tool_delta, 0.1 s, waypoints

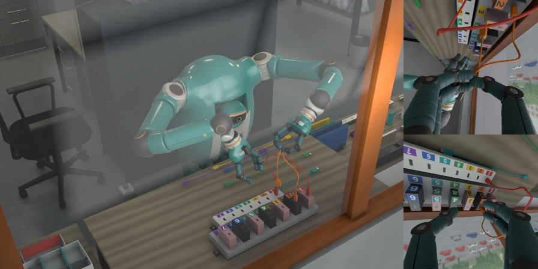R 144 1039 1298, 47 88 -3, 57 -27 78, 46, tips 0 -32 146, 12 31 146, -12 31 147. L 239 974 1342, -65 59 -49, 63 5 -78, 0, tips 0 7 130, 12 -4 131, -12 -3 131. Base. Camera 1233, -2 55 83, 100 4 0

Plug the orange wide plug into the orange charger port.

R510487482498507482501t500500500i500500500m500500500 L491488514500494468500t500487491i500511493m500510494 B500501500
